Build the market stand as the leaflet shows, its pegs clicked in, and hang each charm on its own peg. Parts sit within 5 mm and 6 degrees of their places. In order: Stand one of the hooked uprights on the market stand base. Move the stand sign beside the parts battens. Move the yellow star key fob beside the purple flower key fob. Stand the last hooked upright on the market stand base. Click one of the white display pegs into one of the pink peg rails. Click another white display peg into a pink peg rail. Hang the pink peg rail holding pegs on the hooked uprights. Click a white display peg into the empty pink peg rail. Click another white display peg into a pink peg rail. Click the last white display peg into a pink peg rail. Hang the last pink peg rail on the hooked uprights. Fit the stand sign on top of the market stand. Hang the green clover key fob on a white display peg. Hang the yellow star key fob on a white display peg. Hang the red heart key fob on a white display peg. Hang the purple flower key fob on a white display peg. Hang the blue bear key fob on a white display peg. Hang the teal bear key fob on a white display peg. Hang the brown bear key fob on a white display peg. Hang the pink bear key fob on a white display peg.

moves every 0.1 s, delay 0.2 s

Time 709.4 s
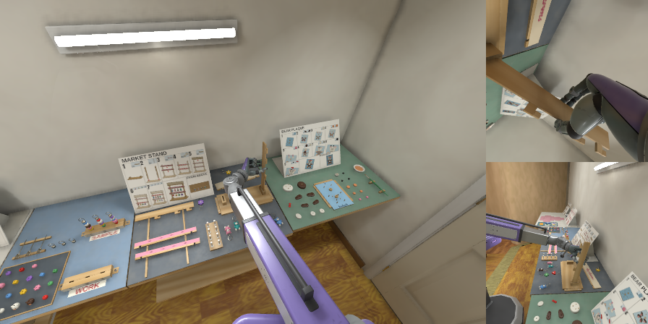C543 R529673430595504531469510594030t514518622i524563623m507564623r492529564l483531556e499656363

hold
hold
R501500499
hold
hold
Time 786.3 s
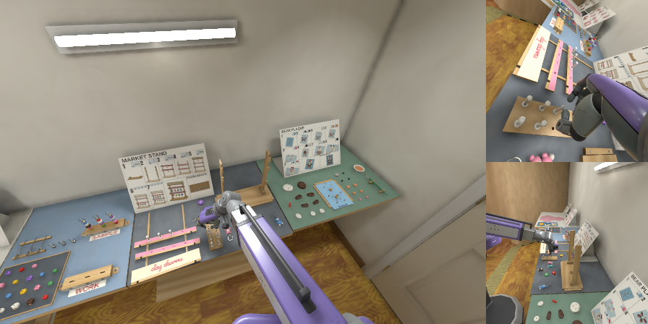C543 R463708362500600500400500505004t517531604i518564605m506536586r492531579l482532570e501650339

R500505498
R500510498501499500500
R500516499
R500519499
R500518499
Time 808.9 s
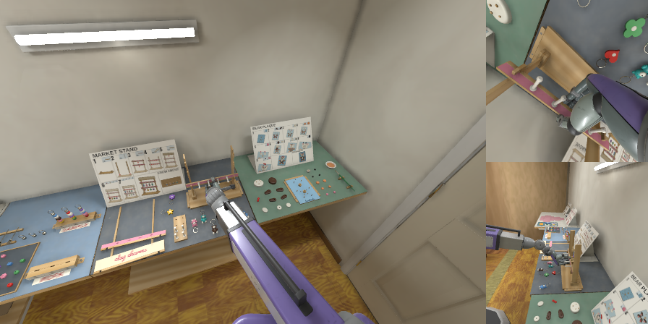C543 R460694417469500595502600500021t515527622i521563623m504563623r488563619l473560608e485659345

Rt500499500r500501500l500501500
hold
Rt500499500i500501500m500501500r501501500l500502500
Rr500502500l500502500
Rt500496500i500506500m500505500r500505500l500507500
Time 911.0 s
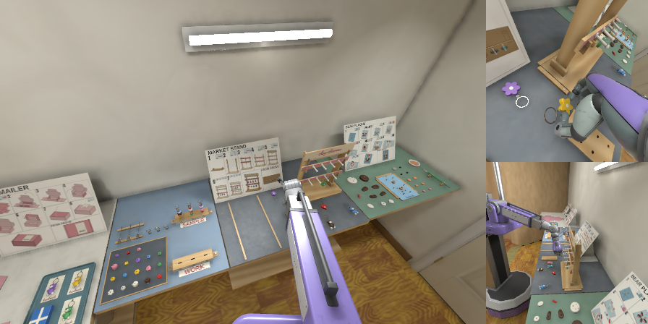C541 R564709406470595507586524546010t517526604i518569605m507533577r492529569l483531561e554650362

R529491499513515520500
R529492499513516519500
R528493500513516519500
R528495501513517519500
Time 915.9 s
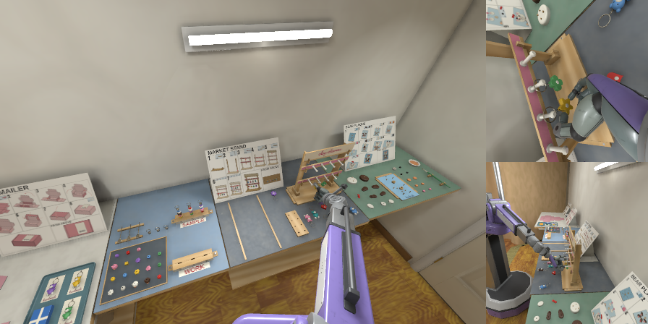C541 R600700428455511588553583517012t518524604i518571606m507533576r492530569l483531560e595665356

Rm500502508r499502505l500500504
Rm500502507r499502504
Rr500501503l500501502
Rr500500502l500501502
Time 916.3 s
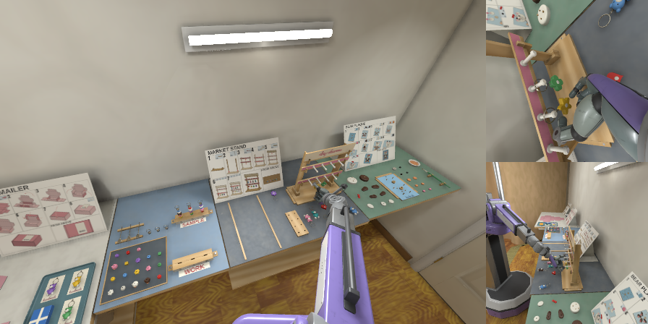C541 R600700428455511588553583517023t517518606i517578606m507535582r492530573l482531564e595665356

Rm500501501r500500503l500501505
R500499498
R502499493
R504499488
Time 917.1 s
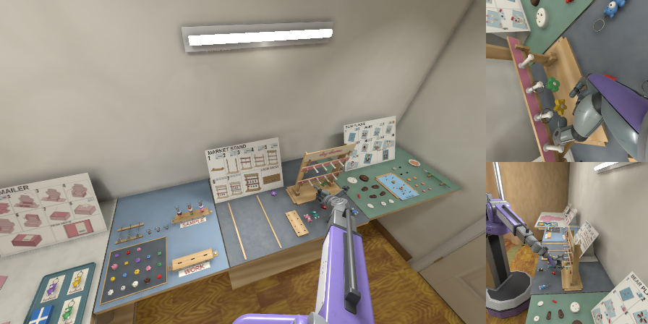C541 R601700424454512588554583517025t516518606i517578606m507536586r491531578l482532570e596665352

R511499487489483475500
R510499490487481472500
R509499492486480471500
R508500493486479471500
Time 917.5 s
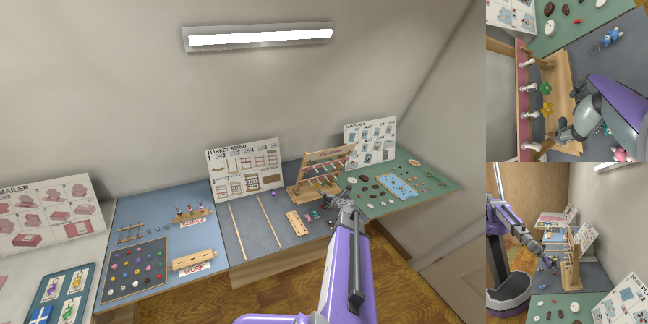C541 R605701416446532578569570519025t516518606i517578606m507536586r491531578l482532570e599660349

R507499495485479471500
R505499496484479472500
R504499497484479473500
R503501497484479473500
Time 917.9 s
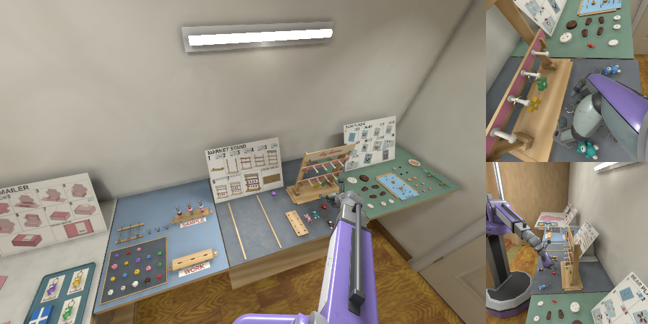C541 R609702412447566553585543530025t516518606i517578606m507536586r491531578l482532570e600653353

R503501498484479473500
R502502498483480473500
R501503498482479473500
R501504499482479473500
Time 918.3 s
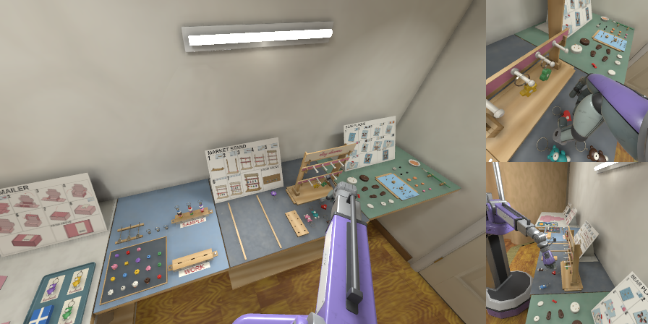C541 R611704410466591523585520548025t516518606i517578606m507536586r491531578l482532570e595648360

R500506499482479473500
R500507499483480474500
R499507499485482476500
R500507499487484479500
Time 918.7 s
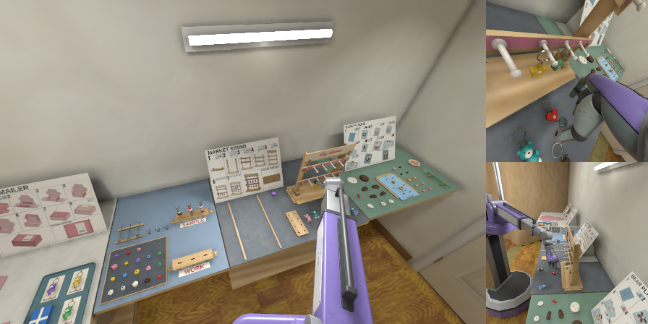C541 R613706408499600494573505568025t516518606i517578606m507536586r491531578l482532570e587649367

R499505499490488485500
R500503499494492491500
R500501499497497496500
hold
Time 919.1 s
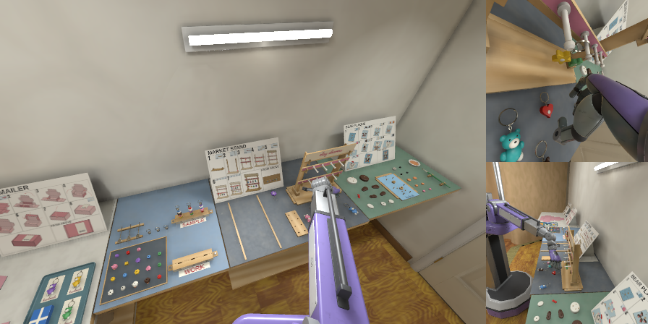C541 R614708408530593479557500582025t516518606i517578606m507536586r491531578l482532570e579654370

hold
R500499499500500500500
hold
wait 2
R500504499t500503499i500498500
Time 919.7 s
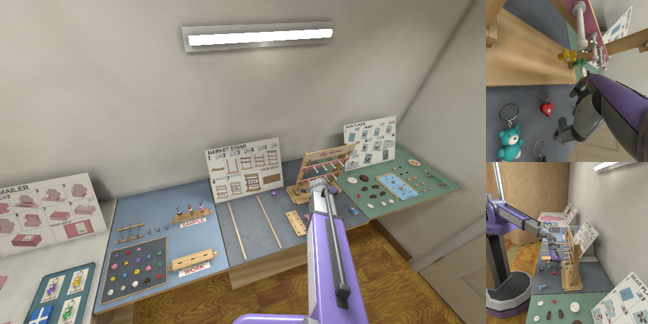C541 R614708407534591478554500584025t516518606i517578606m507536586r491531578l482532570e578655370

R500509499500501500500t500502500i500499500r500500499
R501516499500502500500t500505499i500496499m500498496r500499496l501500497
R501520499500503500500t500501500i500499499m500500501r500500499l500500501
R501522498t500502499i500496499m500500499r500499499l501500500
R500520498t500499500i500501500m500501502r500500501l500501502
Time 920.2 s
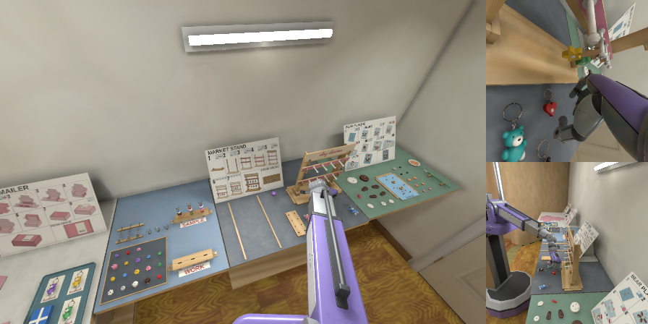C541 R614712407534591477556500583021t516520606i517577605m507536585r491531578l482532569e578657370

R500514499500501500500
R500510499i500501500
Rl500500501
hold
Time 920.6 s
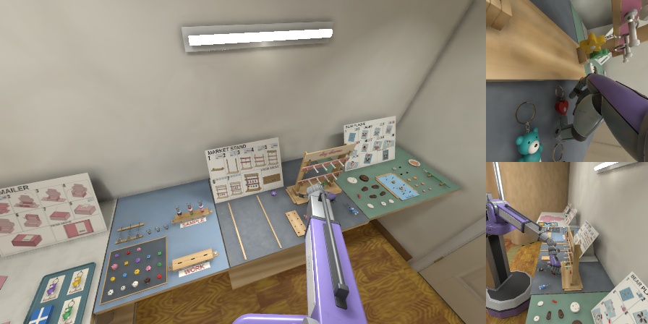C541 R614720407533591476557500582020t516521605i517576605m507536586r491531578l482532570e578664371

Ri500500501
R500500500
hold
Rt501503498i501497500
Rt501504498i501495500
Rt501504499
Rt500505500i500495500
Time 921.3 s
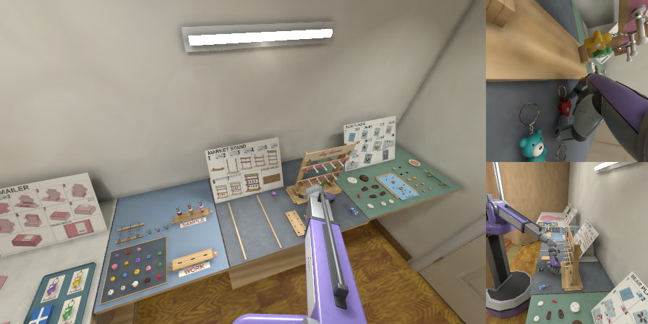C541 R614721407533591476558500582020t516521605i517575605m507536586r491531578l482532570e578665371

Rt500504500i500495500
hold
Ri500496500
Rt500501500i500496500
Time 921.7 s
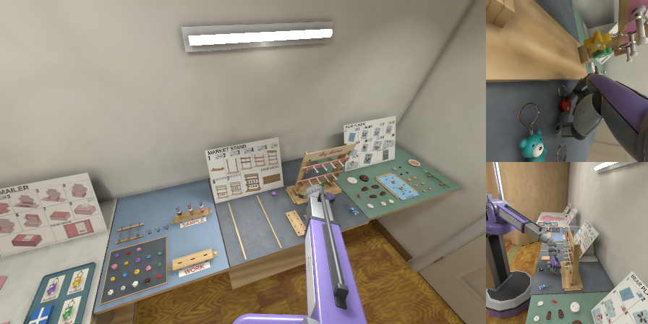C541 R614721407533591476558500582012t517527604i517571605m507536586r491531578l482532570e578665371

Rt500498500i500499500
Rt500500499i500497499m500499498r500499497l501500498
R500500499t500501499m500498496r500499496l501499496
R500497499t501503499i501496499m500498496r500499496
R499493499502499501500m500498496r500499496l501499496
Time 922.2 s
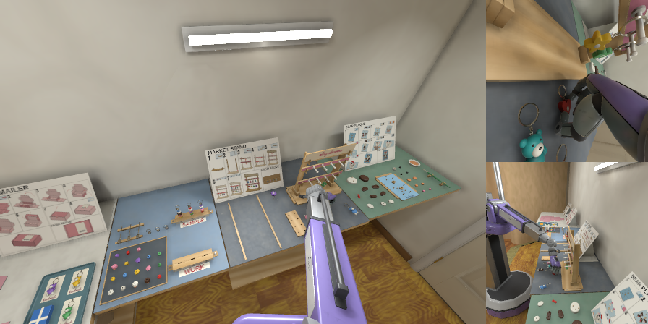C541 R614721407533591476558500582010t517527604i518568605m507536585r491531577l482532569e578665371

R498487499506499503500m500498496r500499496l501499496
R497483499512498506500t500502500m500499496r500499496
R496481499517497509500r500500497l501500499
R494481498521497510500
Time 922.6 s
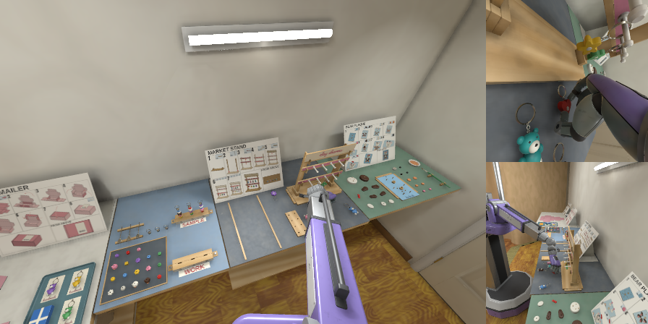C541 R613718407531593481557498582008t518527604i518567605m507533580r492530572l483531563e578663370

R493482498524497511500
R492484498526497511500
R492486499526498511500
R492487499526499510500t500502499r500500498
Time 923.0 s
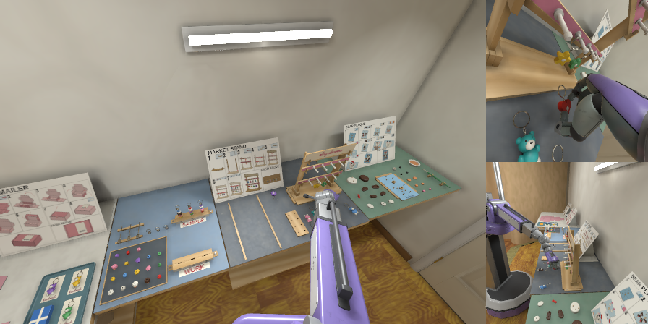C541 R610711408518598509555482582008t518527604i518567605m507533578r492530571l483531562e581659358

R491488499526499510500t500503499i500496499m500500499r500500497
R491490499525500509500m500500498
R491491500524501508500r500500497l500500499
R490492502523501508500
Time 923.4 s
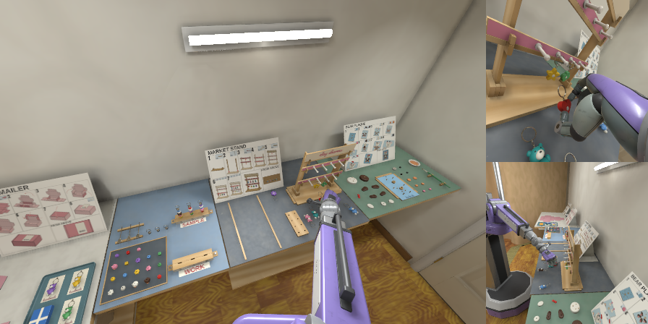C541 R606706409505590543557463573007t518528604i518567605m507533578r492530570l483531562e582661345

R489493503524502507500
R487492504525503507500i501497499
R486492506526503507500l501500501
R485492508526503506500
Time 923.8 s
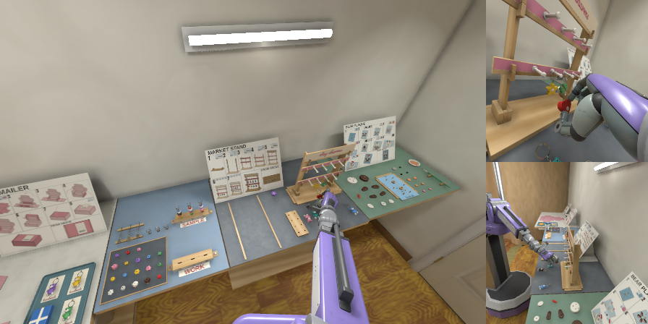C541 R602702411498573569563448557007t518528604i518567605m507533576r492530569l483531561e581669339

R486493509523503505500
R489495507518503504500i500496498m500500499
R492496505512502502500i500497499
R495498503507502501500m500500501
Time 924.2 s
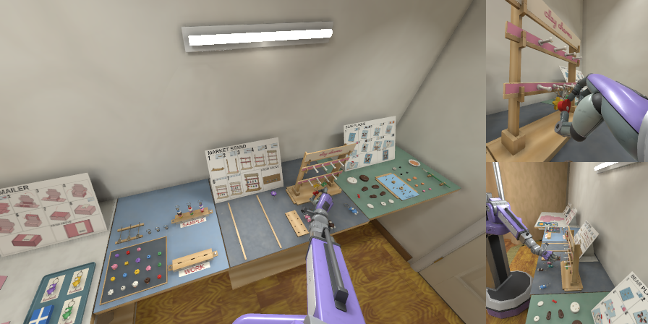C541 R597697415497545589570437534007t518528604i518567605m507533576r492530569l483531561e574681340

Rr499500500l500500502
Rm500500502
hold
hold
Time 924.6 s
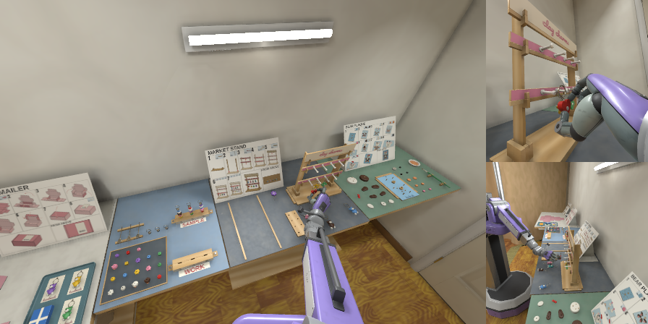C541 R595697416498539592571436529007t518528604i518567605m507533577r491530570l482530562e572684341

hold
R499501502501499500500
R498502505501498500500
R496502510501498500500
R496502513501498499500
R495502514
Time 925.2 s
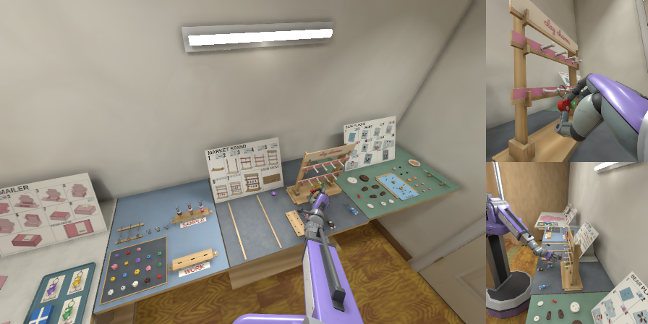C541 R595698417497538592571436529007t518528604i518567605m507533578r491530570l482531562e573684342

R496502513
R497501509
R499501505
hold
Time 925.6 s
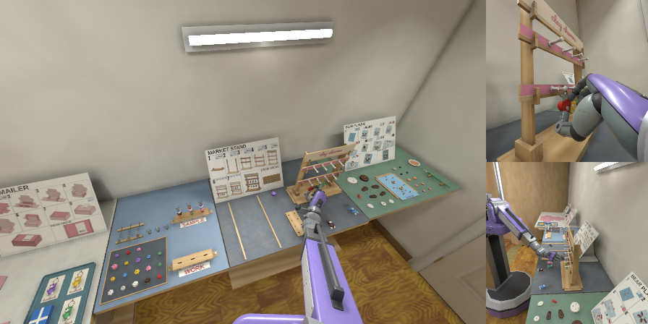C541 R593699423496538593570435530007t518528604i518567605m507533578r491530570l482531562e572686347

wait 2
Rt499501499i500498499r501500500
Rt500499500i500499500r500500501l500500501
Ri500501500r499500500l500500499
Rt500499500r499500499l500500499
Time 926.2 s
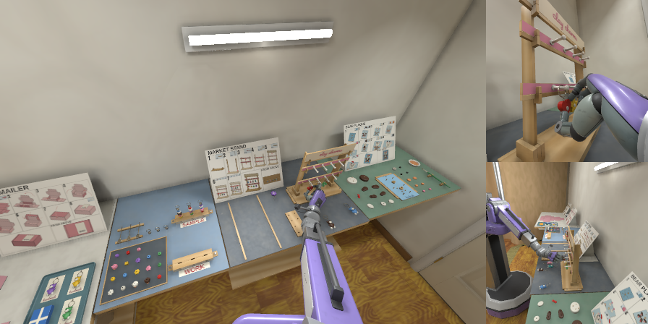C541 R593699423496538593570435530007t518528604i518567605m507533578r492530570l482530562e572687348

Rt500499500i500501500r500500499
Rt500498500i500502500
Rt499495501i499505500l500500501
Rt499493502i499508500m500501505r500501503l500501502
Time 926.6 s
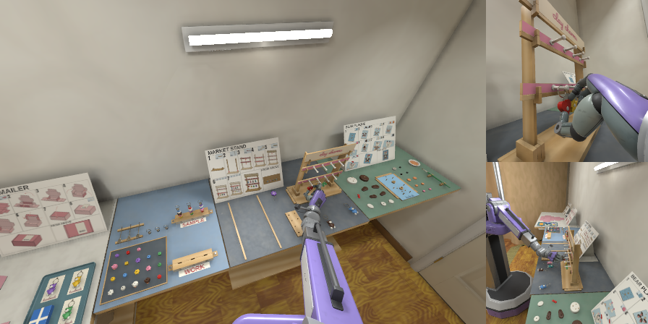C541 R593699423496538593570435530010t518526604i518569606m507533578r491530570l482530561e572687348

Rt499494502i499507500m499502507r500500505l500502504
Rm499502507r500500505l500502505
Ri500502499m500502504r500501505l500501506
Rm500501502
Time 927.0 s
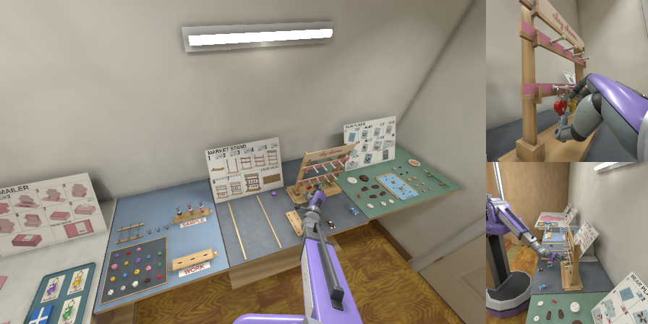C541 R593699423496538593570435530020t517520606i516576606m507534582r492530573l482531563e572687348

Rm500501501l500500504
R500499499m500501501l500500501
R501499496l500500501
R503499490
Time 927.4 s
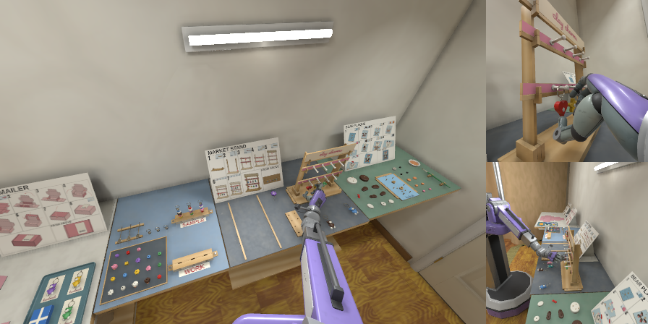C541 R593699423496538593570435530023t516518606i516578605m506536586r492531578l482532569e572687348

R502501483499500502500
R497503477498499505500
R485508476495497509500
R472513480491494513500
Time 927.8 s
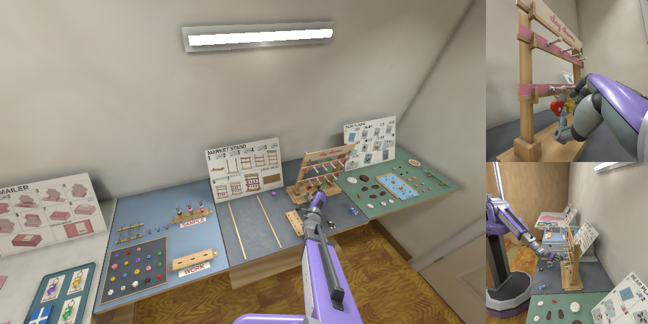C541 R593699420496538592570436530024t516518606i516578605m506537587r492531578l482532570e572686345

R462515488486492515500
R457516495482490515500
R455515501479489512500
R457513506477489508500
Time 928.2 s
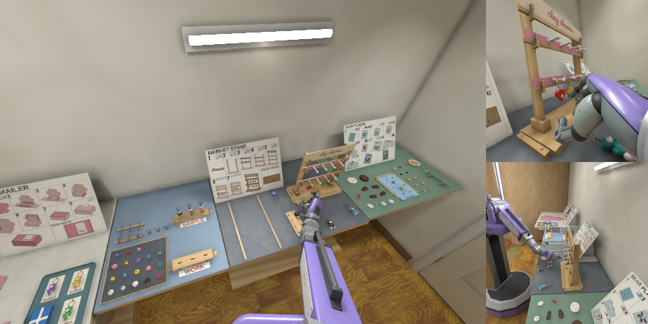C541 R584704412483546587577451541024t516518606i516578605m506537587r492531578l482532570e567683337

R462509511475490503500
R467506513474491498500
R470503515473493494500
R472500517473495489500
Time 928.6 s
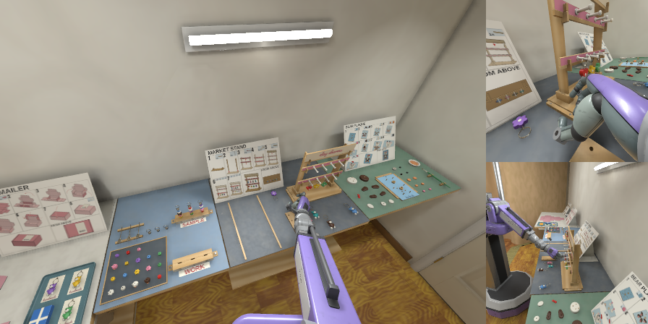C541 R567710413466566567575475562024t516518606i516578605m506537587r492531578l482532570e561674340

R477497518472498486500
R481495518472501483500
R485493516473504482500
R489492514476506482500
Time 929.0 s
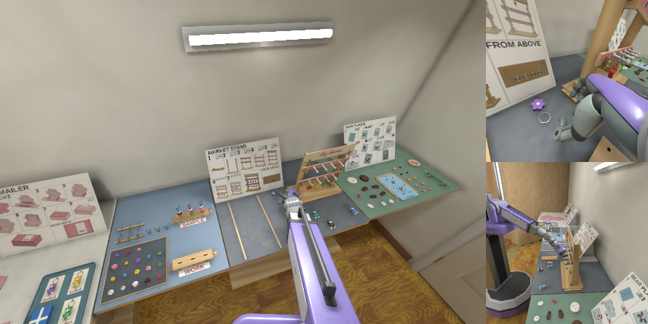C541 R556712419472589537568491573024t516518606i516578605m506537587r492531578l482532570e552662355

R493493511481506486500
R496496507487505490500
R498498503492503495500
hold
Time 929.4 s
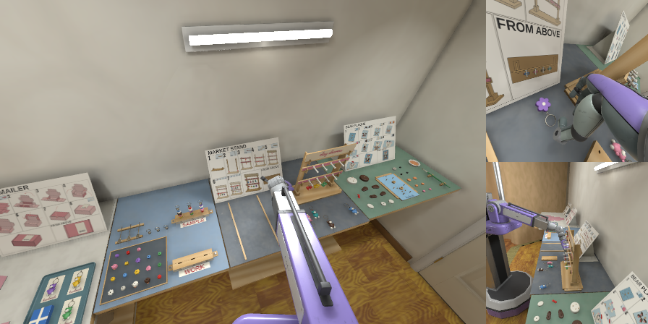C541 R552709423495600507572499569024t516518606i516578605m506537587r492531578l482532570e539654373

hold
hold
hold
hold
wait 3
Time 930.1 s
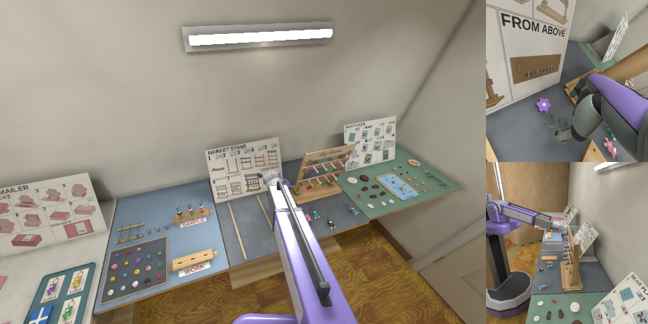C541 R552709424500600500574500567024t516518606i516578605m506537587r492531578l482532570e536653378

hold
hold
R501499499
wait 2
R499501501
R497504504
R493509508500501500500
R490513510
R488516511500501500500
R490517510500501500500
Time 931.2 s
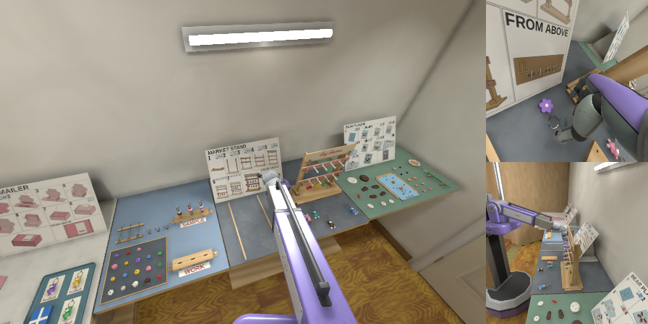C541 R551711425500600500574500567024t516518606i516578605m506537587r492531578l482532570e535654380

R494517506
R497515503
R499511500500500500500
R500507499
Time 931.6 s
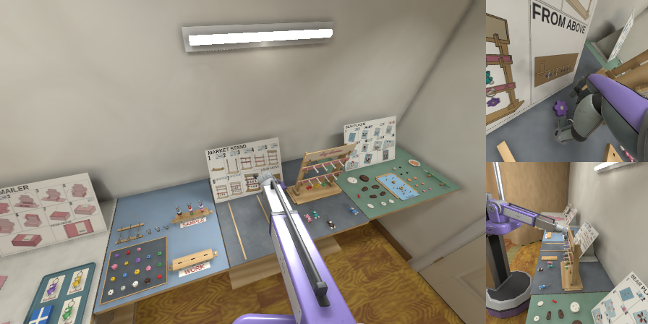C541 R546718429500600500575500566024t516518606i516578605m506537587r492531578l482532570e531660384

R501503499
hold
hold
Rt500503498i500497500
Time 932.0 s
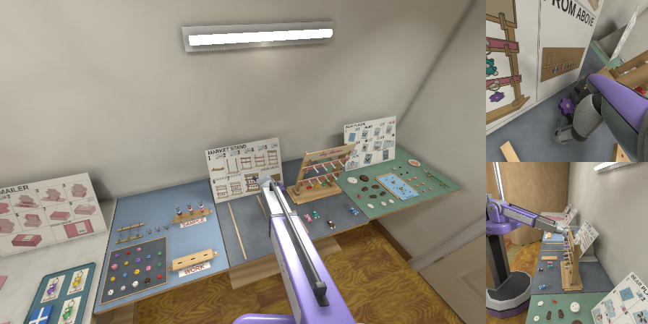C541 R546721430500600500575500566024t516518606i516578605m506537587r492531578l482532570e530663385

Rt500504498i500495500
Rt500504498
Rt501505499i501495500
Rt501505500i501495501
Rt501504500i501495500
